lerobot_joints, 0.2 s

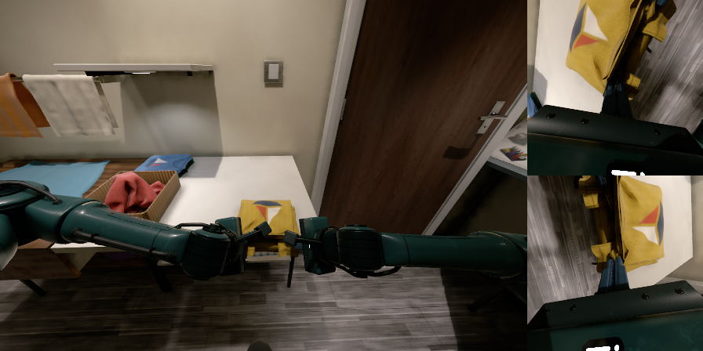R joints 73 51 -90 135 -146 66 -7, 428 -90 29, 62 34 -71, 74 5 67, 3. L joints 89 32 -104 130 35 -79 23, 433 49 30, 67 -17 -72, -74 -14 -65, 2. Torso joints 256. Base. Head -1 31. Camera 119 -2 427, 85 -2 -52, -2 -100 0
{"right_j1.pos": 73.2, "right_j2.pos": 50.9, "right_j3.pos": -89.7, "right_j4.pos": 135.3, "right_j5.pos": -146.2, "right_j6.pos": 65.7, "right_j7.pos": -6.7, "right_grip.pos": 3, "left_j1.pos": 88.7, "left_j2.pos": 32.0, "left_j3.pos": -104.4, "left_j4.pos": 130.4, "left_j5.pos": 34.9, "left_j6.pos": -79.1, "left_j7.pos": 22.6, "left_grip.pos": 2, "t1.pos": 256.4, "forward.pos": 0.0, "left.pos": 0.0, "turn_left.pos": 0.0, "pan.pos": -1.2, "tilt.pos": 31.4}

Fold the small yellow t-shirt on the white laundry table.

{"right_j1.pos": 73.2, "right_j2.pos": 50.9, "right_j3.pos": -89.7, "right_j4.pos": 135.3, "right_j5.pos": -146.2, "right_j6.pos": 65.7, "right_j7.pos": -6.7, "right_grip.pos": 1, "left_j1.pos": 88.7, "left_j2.pos": 32.0, "left_j3.pos": -104.4, "left_j4.pos": 130.4, "left_j5.pos": 34.8, "left_j6.pos": -79.2, "left_j7.pos": 22.7, "left_grip.pos": 0, "t1.pos": 256.4, "forward.pos": 0.2, "left.pos": 0.0, "turn_left.pos": 0.0, "pan.pos": -1.2, "tilt.pos": 31.4}
